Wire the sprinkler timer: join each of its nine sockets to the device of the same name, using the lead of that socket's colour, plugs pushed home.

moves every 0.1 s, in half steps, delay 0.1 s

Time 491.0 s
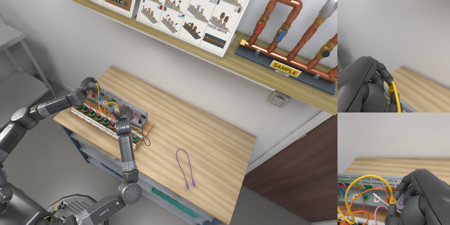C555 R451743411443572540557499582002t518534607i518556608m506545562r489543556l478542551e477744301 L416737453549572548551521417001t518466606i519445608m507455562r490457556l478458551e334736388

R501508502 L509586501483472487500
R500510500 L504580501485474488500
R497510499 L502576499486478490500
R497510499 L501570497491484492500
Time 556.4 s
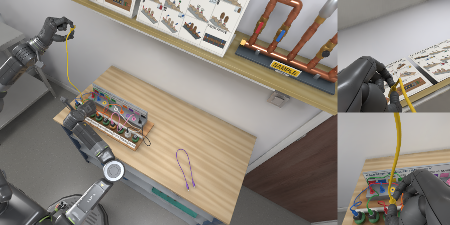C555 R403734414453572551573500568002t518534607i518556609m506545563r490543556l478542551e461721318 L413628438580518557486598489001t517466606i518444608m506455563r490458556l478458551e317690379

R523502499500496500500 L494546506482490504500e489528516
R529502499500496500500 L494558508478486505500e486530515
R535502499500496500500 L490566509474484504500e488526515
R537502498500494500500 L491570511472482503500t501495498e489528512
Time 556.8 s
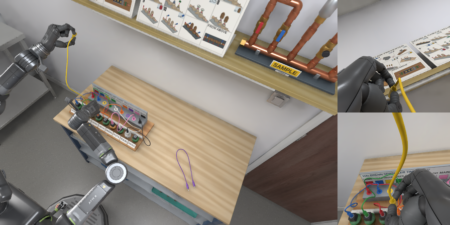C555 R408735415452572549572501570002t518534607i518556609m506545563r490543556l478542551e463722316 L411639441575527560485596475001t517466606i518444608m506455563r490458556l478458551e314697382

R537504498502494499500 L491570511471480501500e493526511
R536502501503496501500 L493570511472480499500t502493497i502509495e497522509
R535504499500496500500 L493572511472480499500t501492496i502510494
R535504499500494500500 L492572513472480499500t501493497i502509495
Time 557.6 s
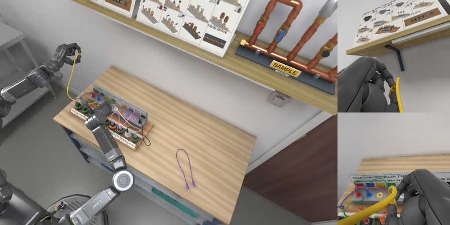C555 R423738415448572546566500575002t518534607i518556609m506545563r490543556l478542551e471726309 L407671447558551564502577437001t518466606i519444608m506455563r490458556l478458551e313707386

R534502499500494500500 L497576509474476492500t500495498i500507496e519514506
R535502499502494499500 L501576508476476491500t501494497i501508495e523520505
R535504499502496499500 L507580508476476491500t501495498i502507496e529524505
R535506499500496500500 L513584506475476489500t501494497e537524505
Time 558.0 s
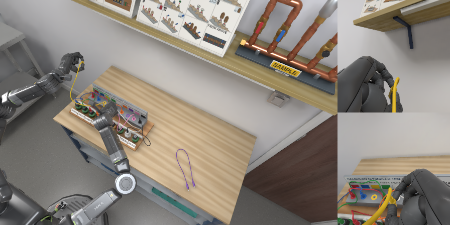C555 R431739415446572544563500577002t518534607i518556609m506545563r490543556l478542551e473728307 L406688450551559563519564425001t518466606i519444609m506455563r490458556l478458551e316711388

R536504501500494500500 L516586505477476489500t501495498
R535504499500494500500 L516586503479476488500i500507496
R534504499 L516588505479474488500t500494497
R535502499500496500500 L516586505481474487500e548530499
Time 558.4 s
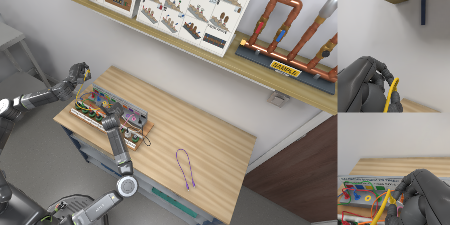C555 R438740416445572542560500580002t518534607i518556609m506545563r490543556l478542551e475729304 L409706452546565561537549421001t518466606i519444609m506455563r490457556l478458551e323717388

R535504499500494500500 L518586504480474485500e545530496
R535504499500494500500 L516586503480474485500e549534494
R534502501502496499500 L516586503480474485500e550536492
R534502501502496499500 L516588505482472485500e555536488
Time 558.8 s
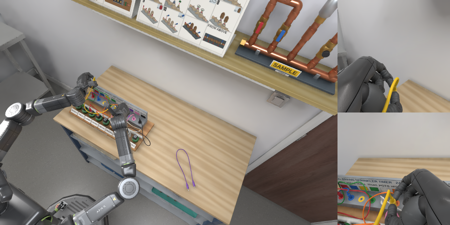C555 R446741416443572539557500582002t518534607i518556609m506545563r490543556l478542551e476731303 L413725453541569560556533424001t517466606i518444609m506455563r490457556l478458551e332724388

R534504499500494500500 L516588505482472483500e556536486
R534504499 L516588503484470482500e555536482
R529506499500496500500 L512586504484470482500
R525506500500496500500 L509584503486472484500
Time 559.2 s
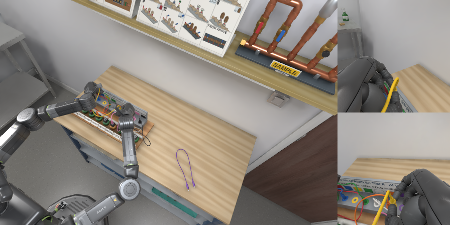C555 R453743416442572538555500584002t518534607i518556609m506545563r490543556l478542551e477732302 L416744454537572559574516434001t517466606i518444609m506455563r490457556l478458551e343732385

R519508500t500513493i503487492 L506580500489476485500
R508512499500498500500 L501576497492480488500
R501514497 L499568498493486492500
R499514498 L497554499
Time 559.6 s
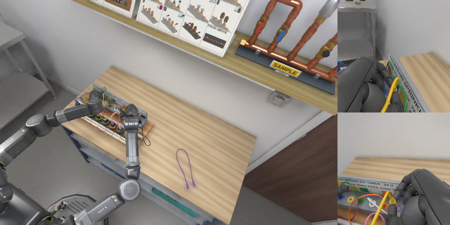C555 R456745416441572536553500585002t517534607i518556609m506545563r490543556l478542551e477734302 L418761455535573559585503447001t517466606i518444609m506455563r490457556l478458551e351739381

R497512499e500502500 L497542499
R497508499 L496528499500498500500
R497502499 L497518499
hold
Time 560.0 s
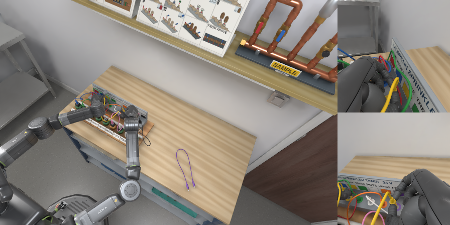C555 R457748416441572537553500585002t517534607i518556609m506545563r490543556l478542551e477735301 L418770455534573559586502449001t517466606i518444609m506455563r490457556l478458551e352744380

L497500497
hold
hold
hold
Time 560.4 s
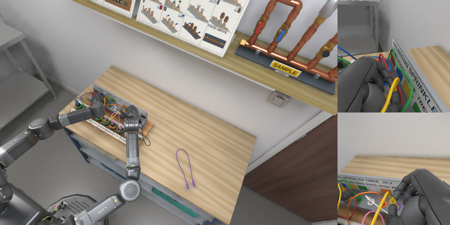C555 R457748416441572537553500585002t517534607i518556609m506545563r490543556l478542551e477735301 L418770455534573559586502449001t517466606i518444609m506455563r490457556l478458551e352745380

hold
hold
R494498500 L496496501
L494496502
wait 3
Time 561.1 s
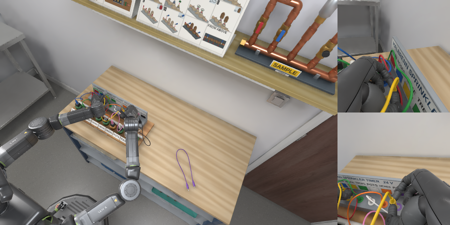C555 R456748417441572537553500585002t517534607i518556609m506545563r490543556l478542551e477735302 L417770455534573559586502449001t517466606i518444609m506455563r490457556l478458551e352745380

L497500497500502500500
L498502494
L497504497503502501500
L497504497
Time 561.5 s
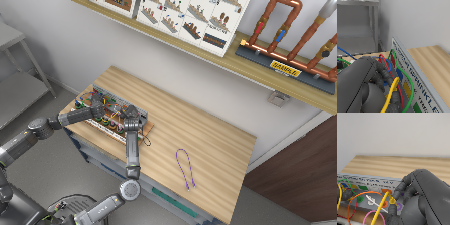C555 R456748417441572537553500585002t517534607i518556609m506545563r490543556l478542551e477735302 L417771455534573559585502448001t517466606i518444609m506455563r490457556l478458551e352745380

L497504499e504496499
L497502499e506494500
L497500499
L497504497
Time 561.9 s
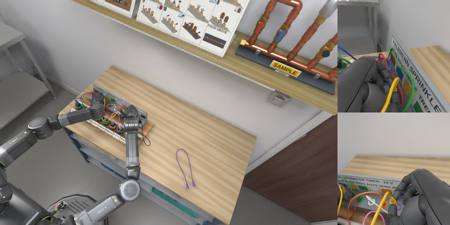C555 R456748417441572537553500585002t517534607i518556609m506545563r490543556l478542551e477735301 L417772455534573560585503448001t517466606i518444609m506455563r490457556l478458551e351745380

hold
hold
hold
hold
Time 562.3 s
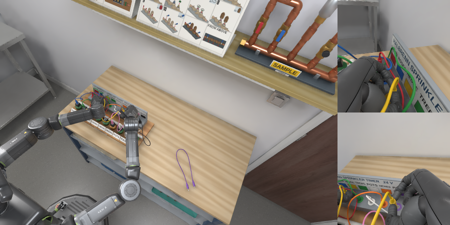C555 R456748417441572537553500585002t517534607i518556609m506545563r490543556l478542551e477735302 L417772455534573560585503448001t518466606i518444609m506455563r490457556l478458551e351745380

L497502497498498501500
L496506495
L496508495t501493497i502508496
L495510497t501492496i502509495
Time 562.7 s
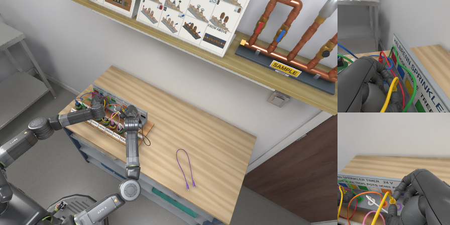C555 R456748417441572537553500585002t517534607i518556609m506545563r490543556l478542551e477735302 L417773454533573559586503448002t518466606i518444609m506455563r490457556l478458551e352745380

L496510499t501490495i502510494
L497512499t500489495i501511494
L497508499t500488494i501512493
L497510499t500487493i502513492
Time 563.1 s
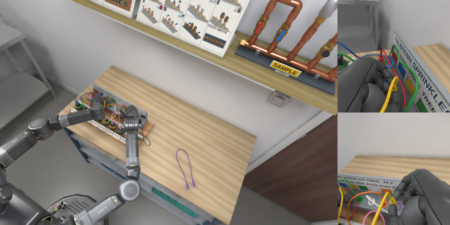C555 R456748417441572537553500585002t517534607i518556609m506545563r490543556l478542551e477735302 L417774454533573559586503448001t519466606i519444608m506455563r490457556l478458551e351746380

L497508499
L496506499t500487494
hold
hold
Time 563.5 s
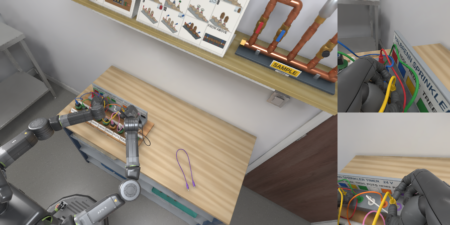C555 R456748417441572537553500585002t517534607i518556609m506545563r490543556l478542551e477735302 L417775454533573559586503448001t519465606i519444608m506455563r490457556l478458551e351746380

hold
L497502499t500489495i503512493m500500501
L497498499t499494497i501505496m500501505r500501502l501501503
L499490498497500499500t499500500i500497499m500502507r500502505l501503505
L499480496496500499500t499502501i500495500m500501509r500502509l500502504
L499472496496500499500t499502501i500495500l500501503
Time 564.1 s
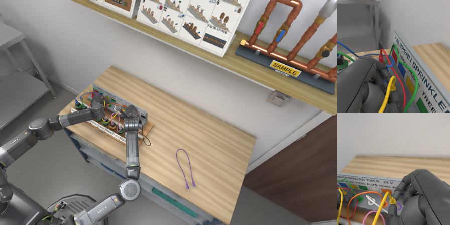C555 R456748417441572536553500585002t517534607i518556609m506545563r490543556l478542551e477735302 L417774454533574558586502448001t518466606i518442608m506457569r490459560l479460555e351746380

L499472496496500499500t499502501m500499504
L499484496r500500502l501500502
Li499500500
Ll500500502
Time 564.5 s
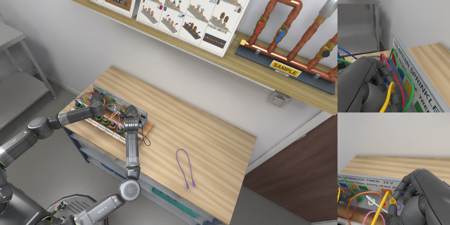C555 R456748417441572537553500585002t517534607i518556609m506545563r490543556l478542551e477735301 L418770454534576556586500448006t517468607i518438608m506456574r490460566l479461558e352744380

Li500501500l500500502
hold
Lt501495500i501505500
L496502499
L496504499
Lt500498499
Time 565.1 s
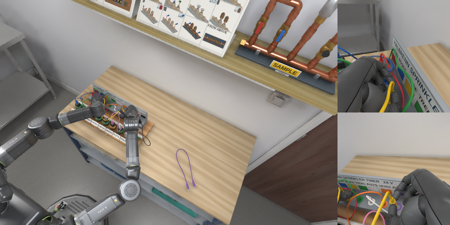C555 R456748417441572537553500585002t517534607i518556609m506545563r490543556l478542551e477735302 L417770454534575556586500448001t518465607i519442608m506456574r490460566l478461559e352744380

L497502497t500503499i500501499
L497506497t500498497i501506497m500500499r500500499l501500499
L497508499t499500500i500501500m500500501r501500500l501500500
L497510499t500497499i500503499m500501500r500500499
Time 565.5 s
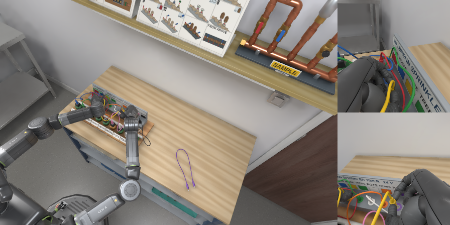C555 R456748417441572537553500585002t517534607i518556609m506545563r490543556l478542551e477735302 L417771454534575556586500448000t518465606i519444607m506456574r490460566l478461559e352744380

L496518499t500490495i501509495m500500498r500500498l500500498
L496524499t501485491i502512493m500500497r500500497
L496530499t501486492i502510495m500500497r500500497l501500497
L495534497t500487493i501508497m500500497r500500497l501499497
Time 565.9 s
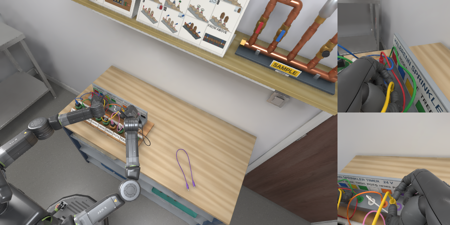C555 R456748416441572537553500585002t517534607i518556609m506545563r490543556l478542551e477735302 L417772454534575557586501448000t519464606i519447604m506457572r490460564l479461558e352745380

L494536496t500489494i501507498m500500497r500500497
L494536496t499488495i500508499m500500497r500500497l500500498
Li498507499m500500497r500500497l500500498
hold
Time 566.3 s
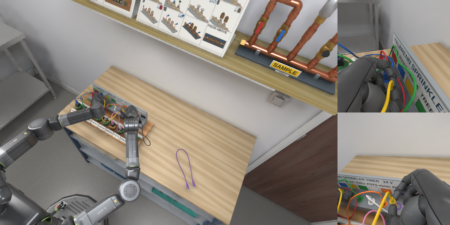C555 R456748416441572537553500585002t517534607i518556609m506545563r490543556l478542551e477735302 L417773454534574557586501448000t521462604i523448603m506457568r490460560l479460554e352746380

Lt499490495m500500497r500499498l500499498
hold
Lt499491496i500507499m500499497r500499498
L496538493r499499499l500499499
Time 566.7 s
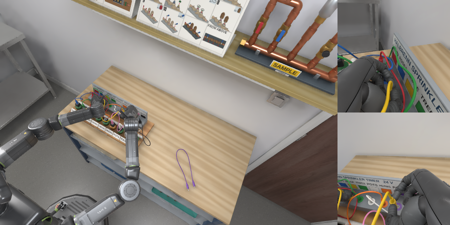C555 R456748416441572537553500585002t517534607i518556609m506545563r490543556l478542551e477735302 L417773454534574558586501448000t520462604i521448603m507457565r491459558l479459552e352745380

L496540493r499499499
L497540491i500505501m500499499r499499499
hold
L497538491496500501500t497493497i500503503r500498499
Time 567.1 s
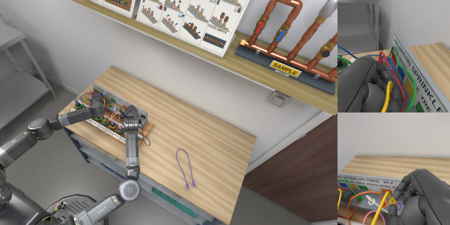C555 R456748416441572537553500585002t517534607i518556609m506545563r490543556l478542551e477735302 L417773455534574557586501448000t522462605i520450601m507455562r490458556l478458551e352746380

Li500502503
hold
L497528492t497495498i499501504m500500501r500500501
L497510497498500501500t497499500i499496505m500501505l501501503
L497498499500500500500t496503501i498491506m500503507r500501505l501503505
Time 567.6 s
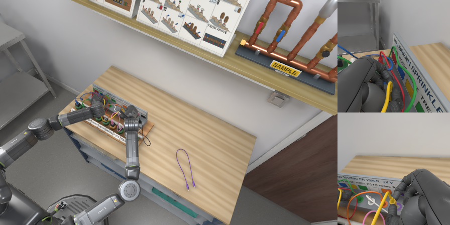C555 R456748416441572537553500585002t517534607i518556609m506545563r490543556l478542551e477735302 L417773455534575557586500448000t521462605i520450602m507455562r490457556l478458551e352745380

L499492496t497505501i498489505m500501510r500502506l500502504
L497486492t497506501i498490503l500501503
L499482490500500500500t497505501i498493502l500500502
L499486492t499502500i499496501m500500502r500500502
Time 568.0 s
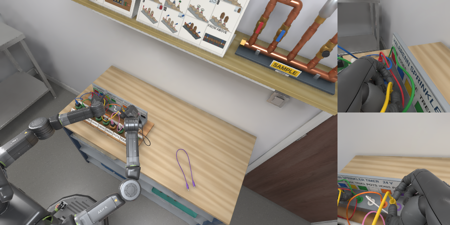C555 R456748417441572537553500585002t517534607i518556609m506545563r490543556l478542551e477735302 L417772454534575556586500449003t518467606i518440607m507457572r490459562l478461556e352745380

L501492496t500499500i500501500r500500502l500500502
Lr500500502
Lr500500502l501500502
hold
